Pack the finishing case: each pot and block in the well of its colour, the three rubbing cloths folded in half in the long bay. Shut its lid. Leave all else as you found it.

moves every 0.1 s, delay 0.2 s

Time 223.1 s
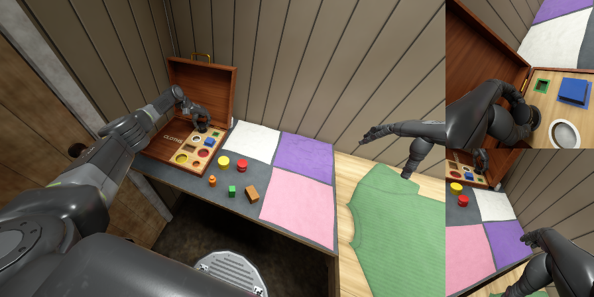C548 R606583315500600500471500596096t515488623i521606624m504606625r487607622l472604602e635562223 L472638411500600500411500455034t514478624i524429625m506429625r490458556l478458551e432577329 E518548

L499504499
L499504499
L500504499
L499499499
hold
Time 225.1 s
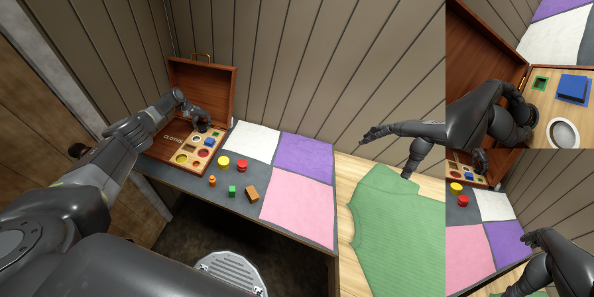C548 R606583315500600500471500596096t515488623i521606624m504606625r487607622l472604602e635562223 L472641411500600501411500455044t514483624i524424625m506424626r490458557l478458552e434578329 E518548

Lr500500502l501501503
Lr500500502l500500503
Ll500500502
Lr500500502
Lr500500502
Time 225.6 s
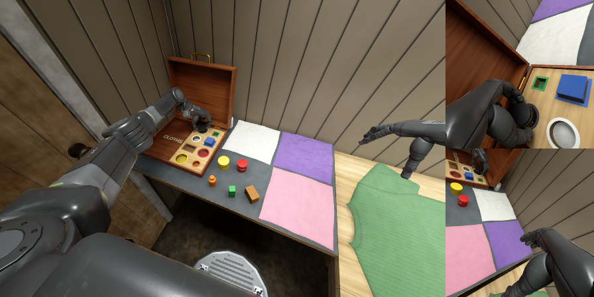C548 R606583315500600500471500596096t515488623i521606624m504606625r487607622l472604602e635562223 L472640411500600501411500455050t515486624i524421625m506420625r490460564l478460558e434578329 E518548

L500495499l501500501
L500490499
L499481499
L500472499
L500467497
L502465495
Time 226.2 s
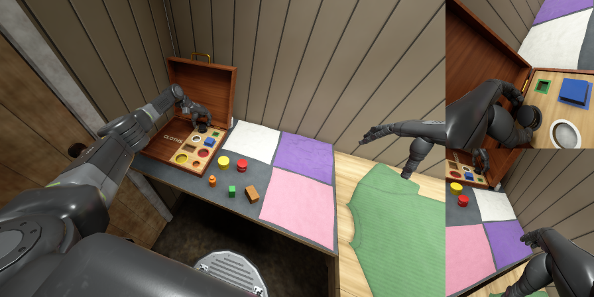C548 R606583315500600500471500596096t515488623i521606624m504606625r487607622l472604602e635562223 L472635411500600501411500455050t515486624i524421625m506420625r490460566l479460559e431577329 E518548

L506471489
L511478480500501499500
L515487473
L516494471499501500500e480500492
L518498469499501500500e483500493
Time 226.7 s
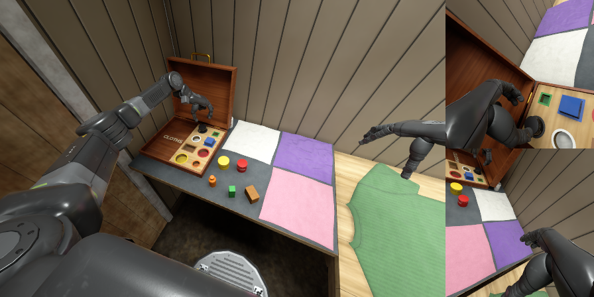C548 R606583315500600500471500596096t515488623i521606624m504606625r487607622l472604602e635562223 L475621405500600501410500455050t515486624i524421625m506420625r490460566l479460559e422573327 E518548

L518499470e485501493
L518500469
L517499470500501499500
L517499469
L517499470499501500500
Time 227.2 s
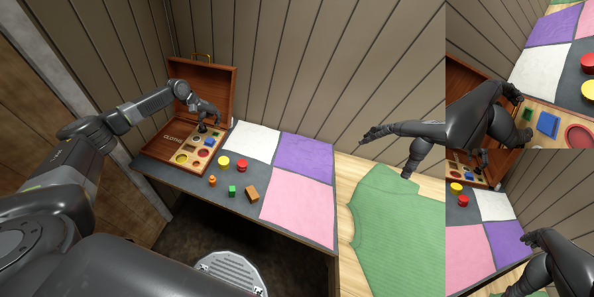C548 R606583315500600500471500596096t515488623i521606624m504606625r487607622l472604602e635562223 L485620390500600501410500456050t515486624i524421625m506420625r490460566l479460559e412573323 E518548

L518499470499501500500
L518499470500501500500
L517499470500501500500
L517499470
L517499470
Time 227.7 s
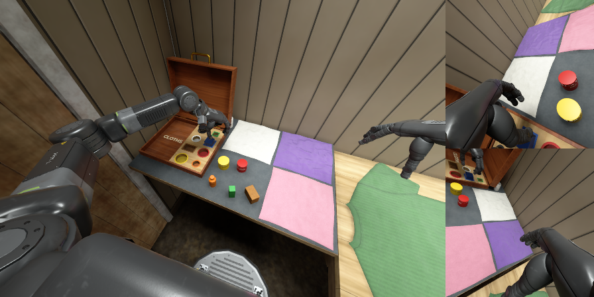C548 R606583315500600500471500596096t515488623i521606624m504606625r487607622l472604602e635562223 L495620374500600500409500458050t515486624i524421625m506420625r490460566l479460559e409575321 E518548

L518499470500501499500
L518499469e504500502
L517499469500501500500
L517498470500501500500
L517499470499501500500
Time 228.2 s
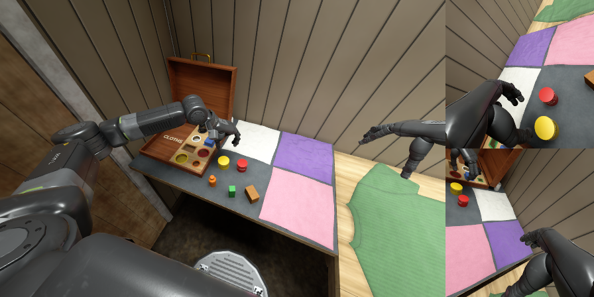C548 R606583316500600500471500596096t515488623i521606624m504606625r487607622l472604602e635562224 L504620358500600500409500459050t515486624i524421625m506420625r490460566l479460559e409576321 E518548

L517499470499501500500
L517499470
L518499470500501500500
L518499470
L517499470500501500500
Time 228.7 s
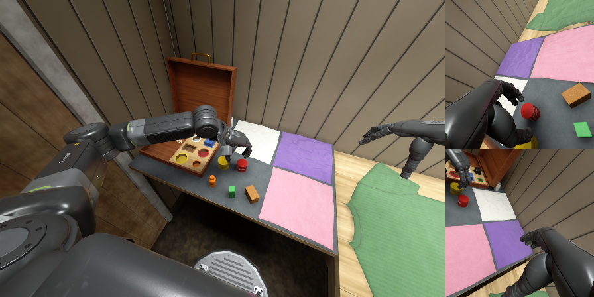C548 R606583316500600500471500596096t515488623i521606624m504606625r487607622l472604602e635562224 L514620342500600500408500460050t515486624i524421625m506420625r490460566l479460559e413578323 E518548

L517499470
L517500469500501499500
L517503470
L514510475500501500500
L510520480e513512499
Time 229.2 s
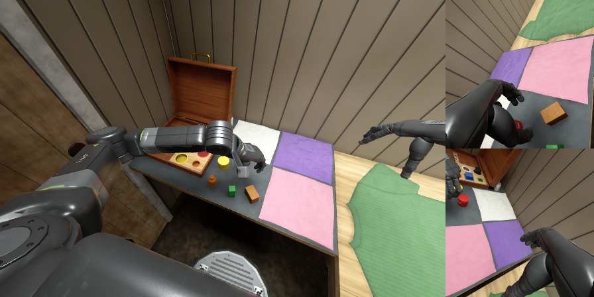C548 R606583316500600500471500596096t515488623i521606624m504606625r487607622l472604602e635562224 L524620326500600500408500462050t515486624i524421625m506420625r490460566l479460559e422582325 E518548

L506528488
L502531495
L499531498
L498530499
L498524500
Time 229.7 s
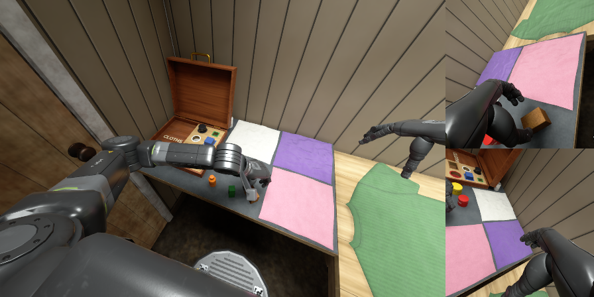C548 R606583316500600500471500596096t515488623i521606624m504606625r487607622l472604602e635562224 L528633319500600500407500462050t515486624i524421625m506420625r490460566l479460559e427589323 E518548

L499515500
L499508500
hold
hold
hold
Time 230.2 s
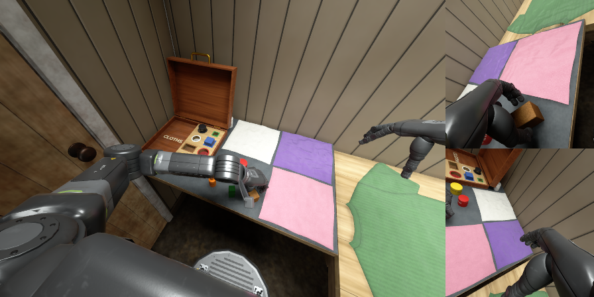C548 R606583316500600500471500596096t515488623i521606624m504606625r487607622l472604602e635562224 L528643319500600500407500462050t515486624i524421625m506420625r490460566l479460559e427595320 E518548

hold
hold
L498499500
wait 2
L499499500t500499500m501501500
Lt500494500i500506500m501506500
Lt500488500i500512500m500512500
Lt500488500i500512500m500512500
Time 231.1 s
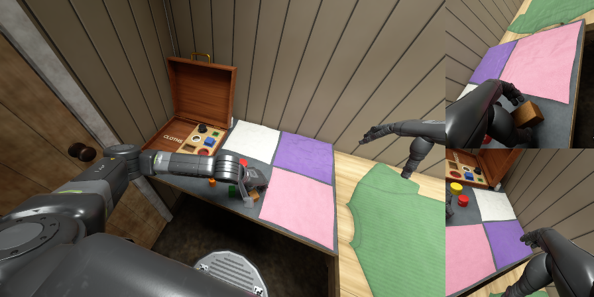C548 R606583315500600500471500596096t515488623i521606624m504606625r487607622l472604602e635562224 L528643319500600500407500462049t515486624i524421625m506421625r490460566l479460559e426595320 E518548

Lt500489500i500511500m500512500
Lt500500499i500501500m500501500
Lt501493498i499502499m500502498r500500499l500500499
Lt501485496i499504498m499505497r500500497l500500497
Lt502482496i499508498m499508497
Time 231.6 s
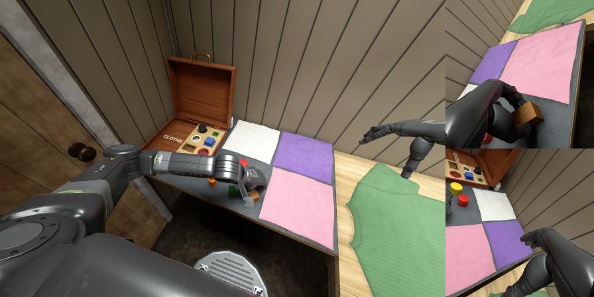C548 R606583315500600500471500596096t515488623i521606624m504606625r487607622l472604602e635562224 L528643319500600500407500462031t515478625i524432626m507432626r490460566l479460559e426595320 E518548

Lr500500497l500500497
Lt501483496i499509498m500509497r500500497
Ll501499498
Lr500500497l501499498
hold
L499495500r500499497l500500498
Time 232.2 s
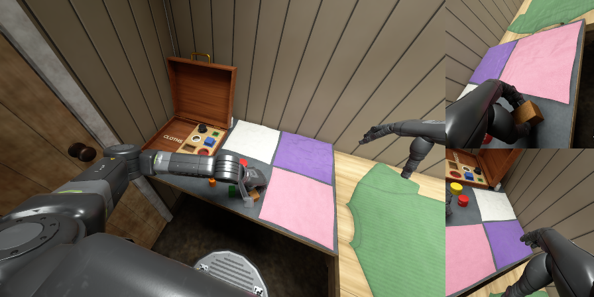C548 R606583316500600500471500596096t515488623i521606624m504606625r487607622l472604602e635562224 L528643319500600500407500462029t515476624i524432625m506432625r491460561l479460555e426595320 E518548

L499490500
L499481500r499499498l500500498
L499472499
L498465501e501482510
L496464502r500498499l500499499e499480510
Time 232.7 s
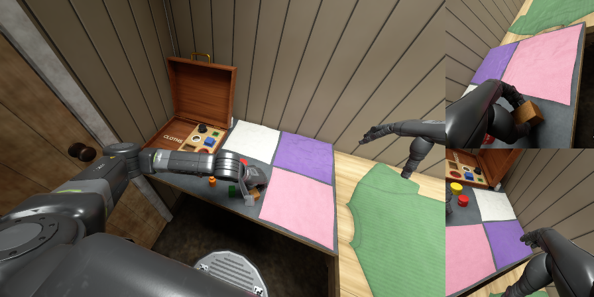C548 R606583315500600500471500596096t515488623i521606624m504606625r487607622l472604602e635562224 L528639319500600500407500462029t515476624i524432625m506432625r490459557l479459552e427593321 E518548

L490469507500497500500e493482506
L482476514500495500500
L475485519500493500500
L473493522499492500500
L472498523499491500500
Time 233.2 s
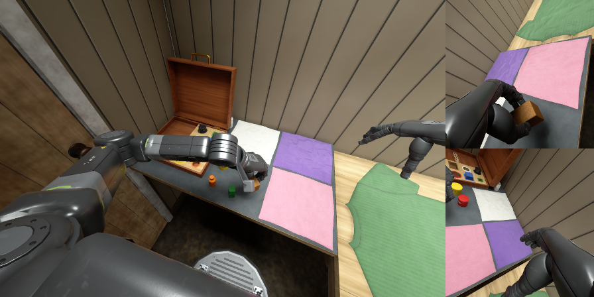C548 R606583316500600500471500596096t515488623i521606624m504606625r487607622l472604602e635562224 L525624322500600500408500460029t515476624i524432625m506432625r490457556l478458551e423584324 E518548

L472500524500491500500
L472500523501491500500
L472499523500491500500
L472499523500491500500
L471499523500491500500
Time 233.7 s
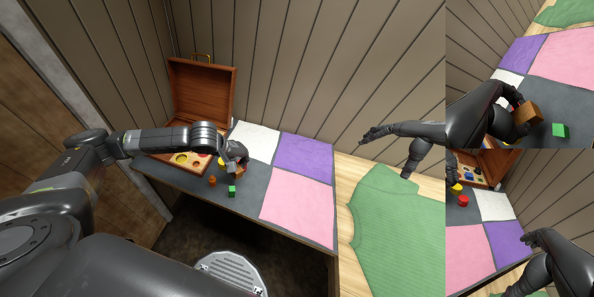C548 R606583316500600500471500596096t515488623i521606624m504606625r487607622l472604602e635563224 L510622335500600500417500445029t515476624i524432625m506432625r490457556l478458551e410581320 E518548

L472499523500492500500
L472500524500492500500
L472500523501491500500e484490491
L472499522501491500500
L472499523500491500500
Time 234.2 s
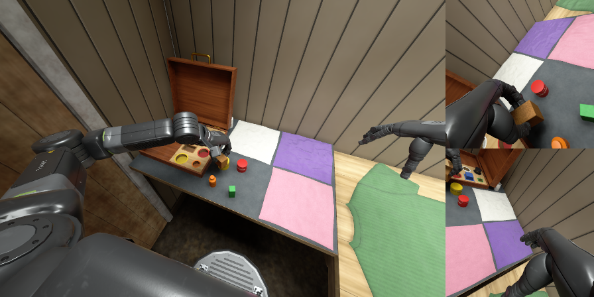C548 R606583316500600500471500596096t515488623i521606624m504606625r487607622l472604602e635563224 L495622348501600499426500432029t515476624i524432625m506432625r490457556l478458551e400577314 E518548

L473499523500492500500
L472499524500491501500
L472499523500491500500
L473499522500492500500
L472499523500491500500
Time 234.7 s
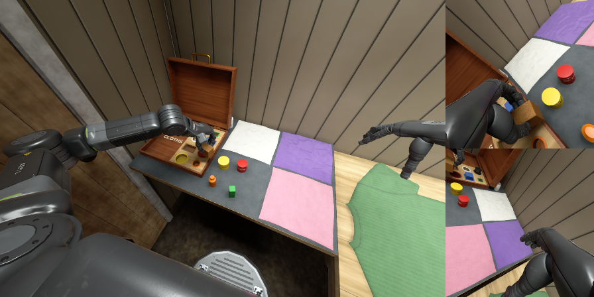C548 R606583316500600500471500596096t515488623i521606624m504606625r487607622l472604602e635562224 L482622359501600500437500422029t515476624i524432625m506432625r490457556l478458551e393573310 E518548

L472499523500491500500
L472500523501491500500
L474503522501492500500
L475509521500492501500
L482516515500494501500
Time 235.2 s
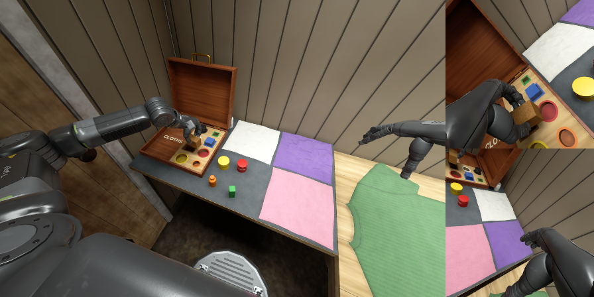C548 R606583316500600500471500596096t515488623i521606624m504606625r487607622l472604602e635562223 L466622373501600500452500412029t515476624i524432625m506432625r490457556l478458551e389571307 E518548

L491523507
L497523502501499500500
L499516500e501501501
L500508499e500499501
hold
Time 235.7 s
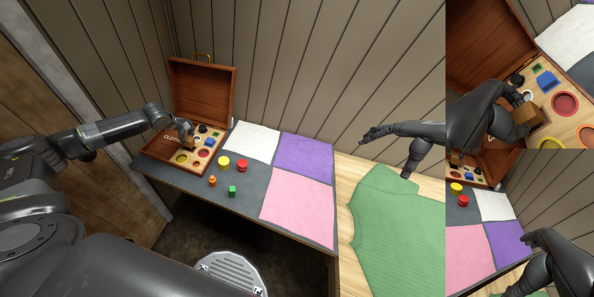C548 R606583316500600500471500596096t515488623i521606624m504606625r487607622l472604602e635563223 L458631380500600500460500408029t515476624i524432625m506432625r490457556l478458551e389573306 E518548

hold
hold
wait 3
L501499499
hold
hold
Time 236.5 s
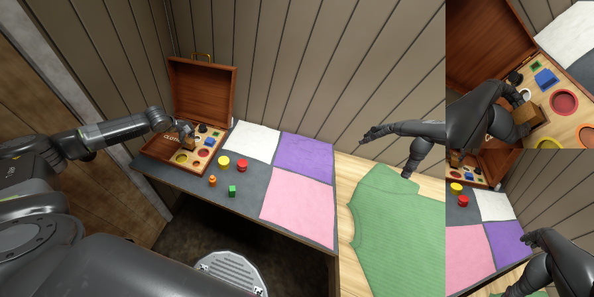C548 R606583315500600500471500596096t515488623i521606624m504606625r487607622l472604602e635562224 L458633380500600500460500408029t515476624i524432625m506432625r490457556l478458551e389573306 E518548

hold
L499500499500499499500
L498502499501498498500
L498503499502498498500
L499504499
L499505499
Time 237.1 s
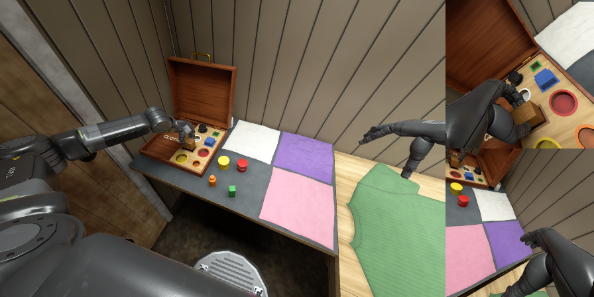C548 R606583315500600500471500596096t515488623i521606624m504606625r487607622l472604602e635562224 L458634379502600501461501408029t515476624i524432625m506432625r490457556l478458551e389573306 E518548

L499505499
L500505499
L500505499
L500504500
L500504500
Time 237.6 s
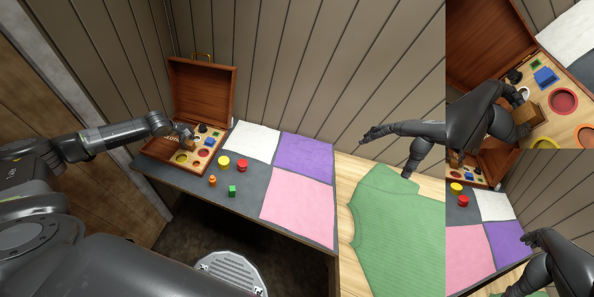C548 R606583315500600500471500596096t515488623i521606624m504606625r487607622l472604602e635562224 L458636379502600502462503408029t515476624i524432625m506432625r490457556l478458551e389574305 E518548

L500504499
L500504499
L500504500
L500505500
L500504499
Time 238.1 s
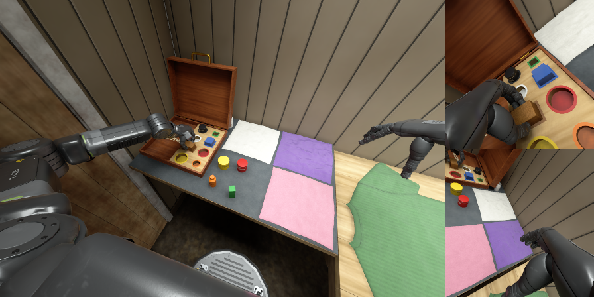C548 R606583315500600500471500596096t515488623i521606624m504606625r487607622l472604602e635562224 L458639379502600502462503408029t515476624i524432625m506432625r490457556l478458551e389575305 E518548

L500504499
L500504499
L500499499
hold
hold
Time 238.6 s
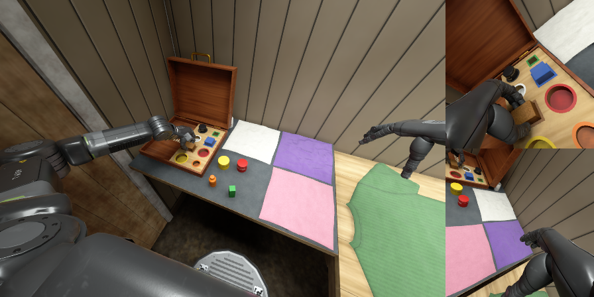C548 R606583316500600500471500596096t515488623i521606624m504606625r487607622l472604602e635562224 L458641380503600503462503408029t515476624i524432625m506432625r490457556l478458551e390576305 E518548

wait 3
Lt502485496i499508498m500506498
Lt501494499i500503499m500503499
Lt500501500i500499500m500499500
Lt500501500
Lt500501500i500498500m500498500
Lt500502500i500498500m500498500
Lt500504500i500495500m500495500
Lt500505500i500494500m500494500r500502503l500501501
Lt500503500r500502506l500502505
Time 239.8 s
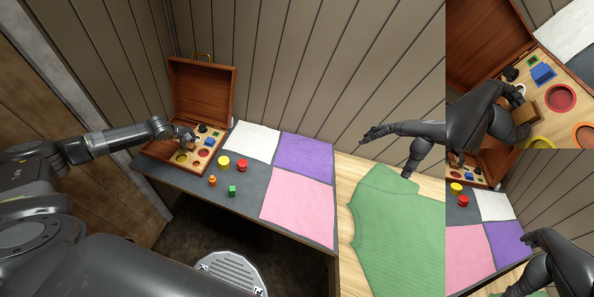C548 R606583315500600500471500596096t515488623i521606624m504606625r487607622l472604602e635562224 L458641379502600502462503408033t515478624i524430625m507430625r490457556l478458551e390576305 E518548

Lr500501504l500501504
Lr500500502l501501506
Lr500500502
Ll501501504
Lr500500502l500500502
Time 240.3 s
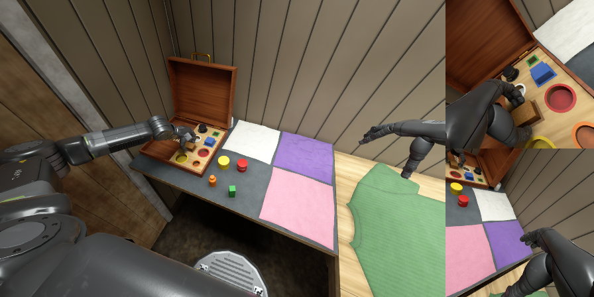C548 R606583315500600500471500596096t515488623i521606624m504606625r487607622l472604602e635562224 L458641379502600502462503408044t515483624i524424625m507424625r490459561l478460556e390576305 E518548

Lr500500502
Lr500500502
L499495499r500500502
L499489499
L500479500r500501501
L500471500
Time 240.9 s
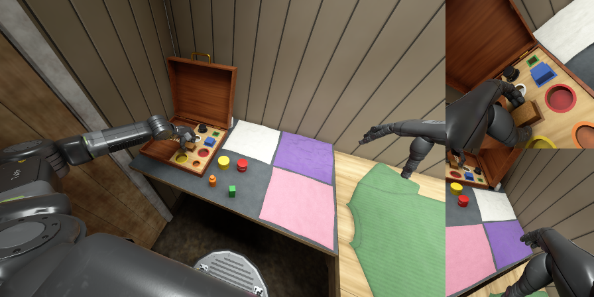C548 R606583315500600500471500596096t515488623i521606624m504606625r487607622l472604602e635562224 L458640379502600502462503408044t515483624i524424625m507424625r490459565l479461560e389576305 E518548

L501467499
L503467498500501500500t500502500i500498500m500498500
L511471495500504500500t500507500i500493500m500493500
L519477492500506500500t500509500i500491500m500492500
L526486489499509500500
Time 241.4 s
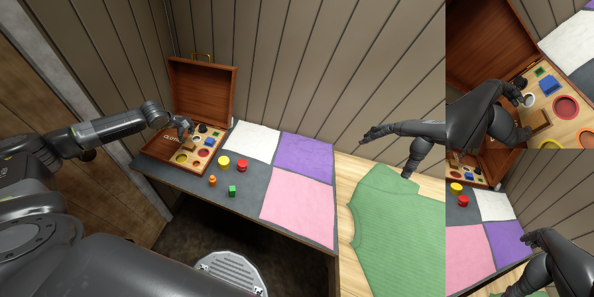C548 R606583315500600500471500596096t515488623i521606624m504606625r487607622l472604602e635562224 L459625379502600503461503408046t515484624i524423625m507422625r490460566l479461560e388571305 E518548

L530493487499510501500
L531498486500511501500
L531499487500511500500
L531499487500511500500e513503511
L531499487500510500500e514502512
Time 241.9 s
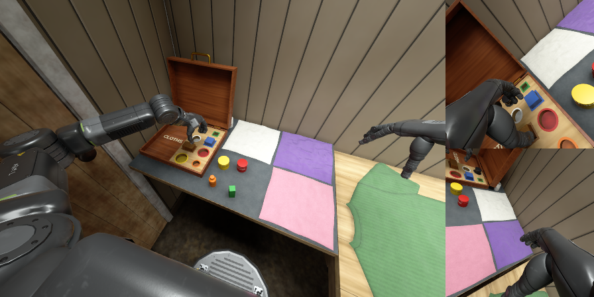C548 R606583315500600500471500596096t515488623i521606624m504606625r487607622l472604602e635562224 L474620373502600501445502416062t514492624i524415625m507415625r490460566l479461560e392572309 E518548

L531500486500510500500
L531500486500511500500
L530499486500511500500
L530499487500510500500
L530499487500510501500
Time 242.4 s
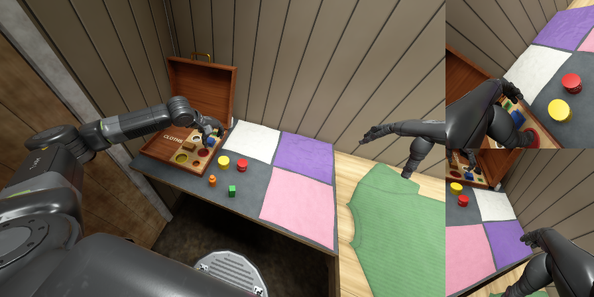C548 R606583315500600500471500596096t515488623i521606624m504606625r487607622l472604602e635562224 L490620366502600501430502429062t514492624i524415625m507415625r490460566l479461560e400574315 E518548

L531499487500511501500
L531499487500511500500
L531499486499511500500
L530500486500510500500
L529503486500510500500e522502509
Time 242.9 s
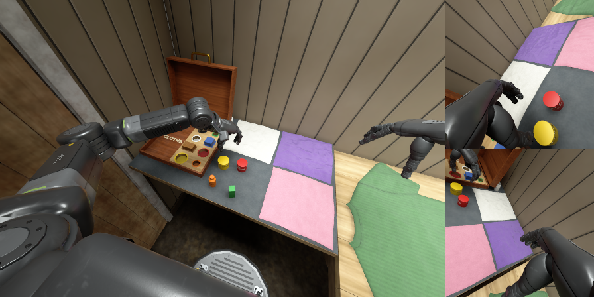C548 R606583315500600500471500596096t515488623i521606624m504606625r487607622l472604602e635562224 L507620359500600500417501444062t514492624i524415625m507415625r490460566l479461560e411577321 E518548

L524511488500509500500
L519519491500507500500
L511528495500504500500
L503531498
L499531498
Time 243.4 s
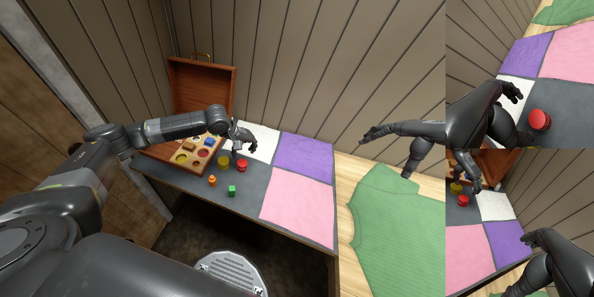C548 R606583315500600500471500596096t515488623i521606624m504606625r487607622l472604602e635562224 L520626353500600500409500458062t514492624i524415625m507415625r490460566l479461560e421580325 E518548

L498528499
L499521500
L499514500
L499506499
hold
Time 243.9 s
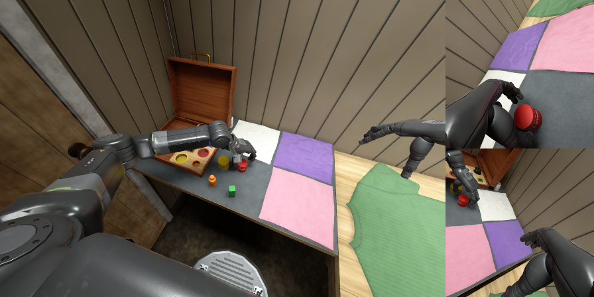C548 R606583315500600500471500596096t515488623i521606624m504606625r487607622l472604602e635562224 L521641353500600500409500458062t514492624i524415625m507415625r490460566l479461560e423587323 E518548

hold
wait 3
L498498500
hold
hold
hold
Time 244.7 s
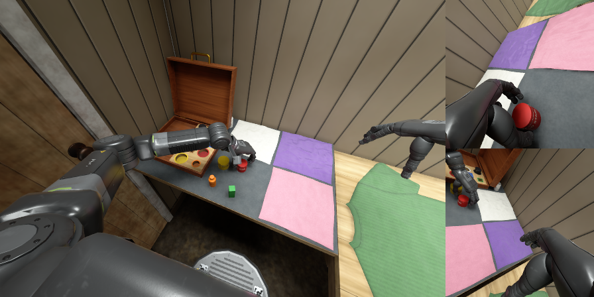C548 R606583315500600500471500596096t515488623i521606624m504606625r487607622l472604602e635562224 L521642353500600500409500458062t514492624i524415625m507415625r490460566l479461560e423588322 E518548

Lt501494500i500505500m500505500
Lt501488500i500510500m500510500
Lt500487500i500512500m500512500
Lt500489500i500512500m500512500
Lt500501500i500506500m500505500
Lt501494499i499501500m499502499r500499499l500500499
Lt501486497i499502499m499504498r500500497l500500497
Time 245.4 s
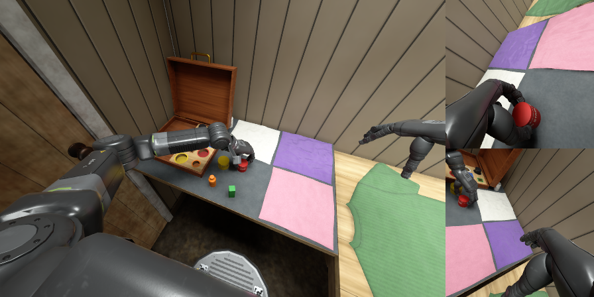C548 R606583315500600500471500596096t515488623i521606624m504606625r487607622l472604602e635562224 L521642353500600500409500458041t515482625i524426626m507426626r490460566l479461560e423588322 E518548

Lt501481496i499504498m500505497l501500497
Lt501484497i499506499m500507498r500500497
Lt501483496i499510498m500511497r500500497l501499498
Lt501484497r500500497l500500498
Lt500483497r500500497l500500498
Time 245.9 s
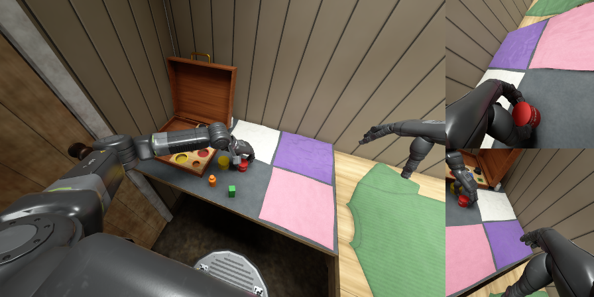C548 R606583315500600500471500596096t515488623i521606624m504606625r487607622l472604602e635562223 L521642353500600500409500458039t516480624i524425625m506426625r490460563l479461557e423588322 E518548

Lm500510498r500500497l500500498
L499497499
L499492499i499508499r499499498l500499498
L499484500
L499475500
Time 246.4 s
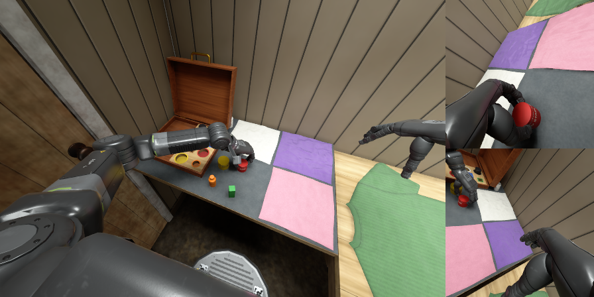C548 R606583315500600500471500596096t515488623i521606624m504606625r487607622l472604602e635562224 L521642353500600500409500458039t515481624i524427625m506427626r491460559l479460553e423588322 E518548

L498469499m500509497r500499499l500499499
L497466500e496483506
L492468502e493482505
L484474505r500498499
L477481508
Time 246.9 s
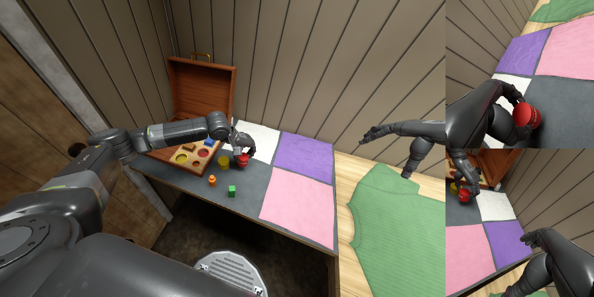C548 R606583315500600500471500596096t515488623i521606624m504606625r487607622l472604602e635562223 L520629353500600500409500458039t515481624i524427625m506427626r490459557l478459552e422582325 E518548

L472490511
L469496512
L468499512
L469499512
L468499512
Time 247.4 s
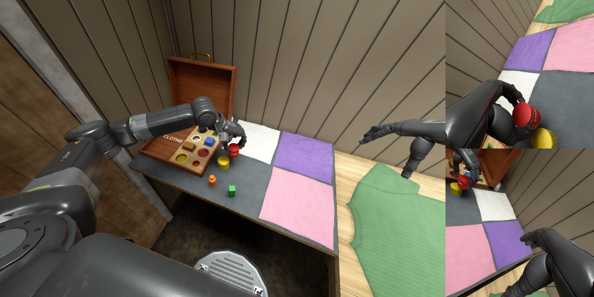C548 R606583315500600500471500596096t515488623i521606624m504606625r487607622l472604602e635562224 L508621358500600500409500458039t515481624i524427625m506427626r490457556l478458551e413577323 E518548

L468499512
L468499512
L468499512
L468499512
L470501512e486493491
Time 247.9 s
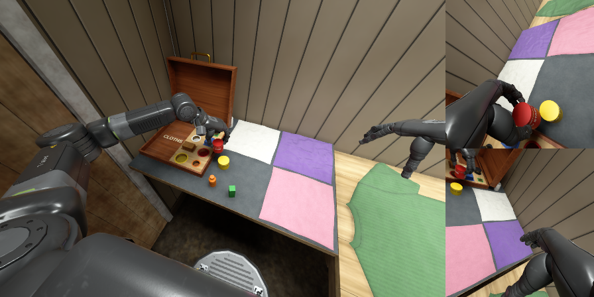C548 R606583315500600500471500596096t515488623i521606624m504606625r487607622l472604602e635562224 L494621364500600500409500458039t515481624i524427625m506427626r490457556l478458551e402574317 E518548

L472507511
L476513509
L486520504
L495522501
L500517499
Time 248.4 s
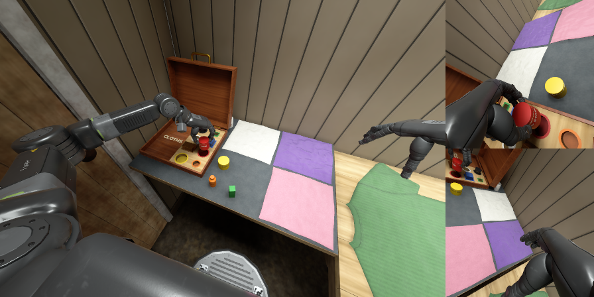C548 R606583315500600500471500596096t515488623i521606624m504606625r487607622l472604602e635562224 L477625371500600500409500458039t515481624i524427625m506427626r490457556l478458551e396573313 E518548

L500509499
hold
hold
hold
hold
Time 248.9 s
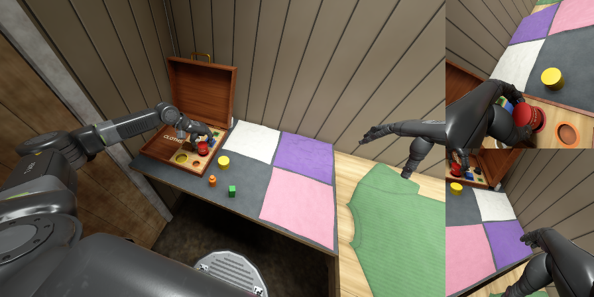C548 R606583315500600500471500596096t515488623i521606624m504606625r487607622l472604602e635562223 L476632372500600500409500458039t515481624i524427625m506427626r490457556l478458551e396576312 E518548

hold
L500501499501500499500
L500503499
L499504499
L499503500501500500500
L500504499
L500505499
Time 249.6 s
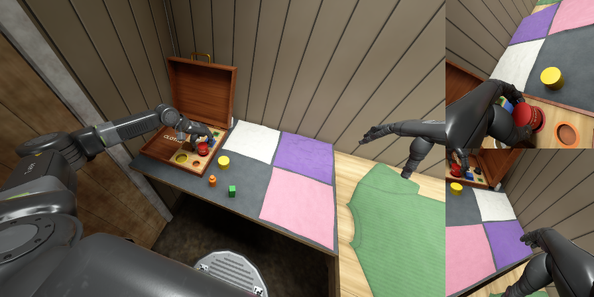C548 R606583315500600500471500596096t515488623i521606624m504606625r487607622l472604602e635562223 L476634372501600501409501458039t515481624i524427625m506427626r490457556l478458551e396576311 E518548

L500505499
L499504499
L499499500
L500496500
hold
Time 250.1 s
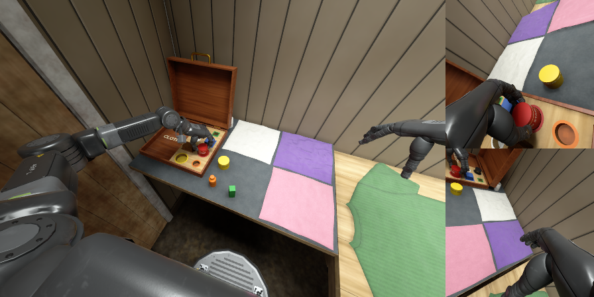C548 R606583316500600500471500596096t515488623i521606624m504606625r487607622l472604602e635562224 L476636372501600501409501458039t515481624i524427625m506427625r490457556l478458551e396577311 E518548

L500498499
hold
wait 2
L499499499
hold
L499500499
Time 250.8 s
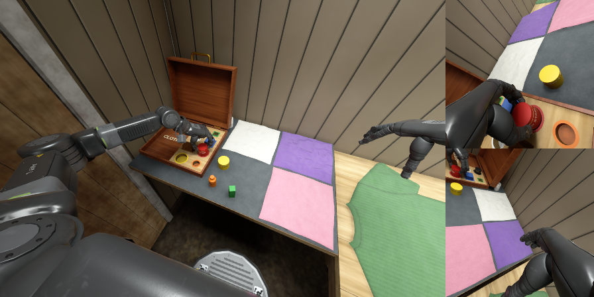C548 R606583315500600500471500596096t515488623i521606624m504606625r487607622l472604602e635562223 L476636372501600501409501458039t515481624i524427625m506427625r490457556l478458551e396577311 E518548

L499501499
L499503499
L500504499
L500504499
L500504499
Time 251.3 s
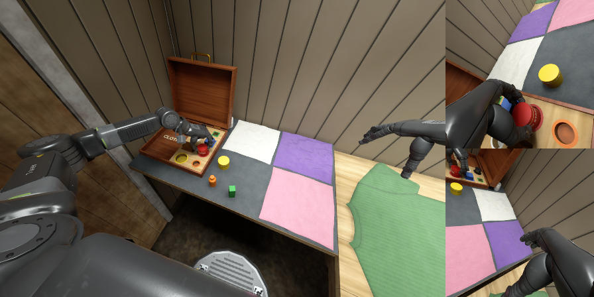C548 R606583315500600500471500596096t515488623i521606624m504606625r487607622l472604602e635562223 L476637371501600501409501458039t515481624i524427625m506427625r490457556l478458551e396577311 E518548

L500504499
L500504499
L499503499
L499503499
L500504500
